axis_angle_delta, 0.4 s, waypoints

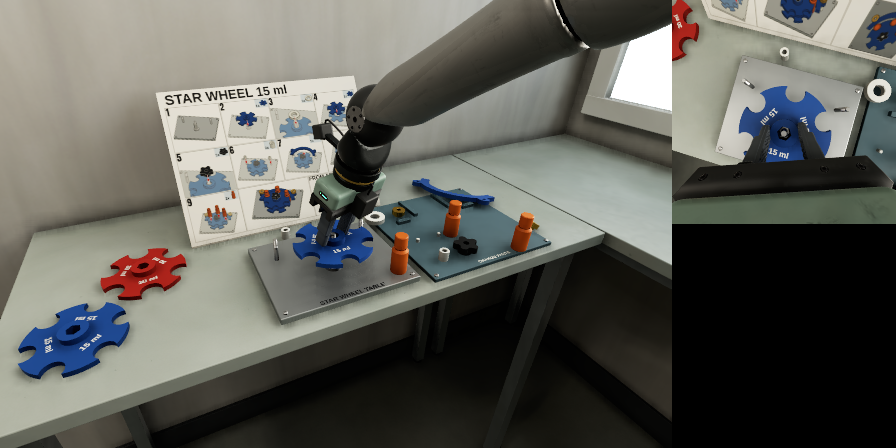R 717 -3 75, 34 0 -94, -3 -100 -1, 39. Base. Camera 336 399 422, 58 -63 -51, -73 -68 0

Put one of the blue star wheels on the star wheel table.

position: 0.0 0.0 -2.9; rotation: -0.45 0.89 0.04 0.1; gripper: 2.9
base: 0.0 0.0 0.0
